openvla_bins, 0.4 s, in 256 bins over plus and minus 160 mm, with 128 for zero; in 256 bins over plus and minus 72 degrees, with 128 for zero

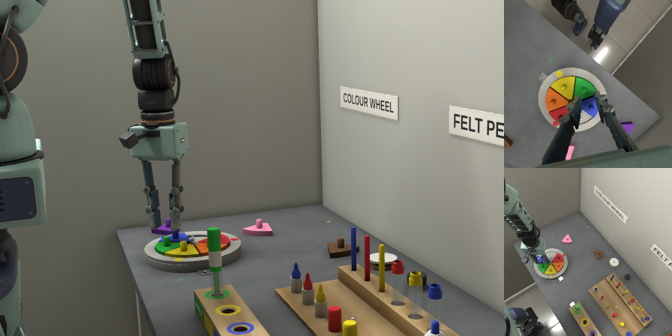R -167 96 1340, 5 98 21, -94 -3 33, 30. Base. Camera 1239, -5 -98 -20

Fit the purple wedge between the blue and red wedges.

120 113 193 128 131 129 55 128 128 128
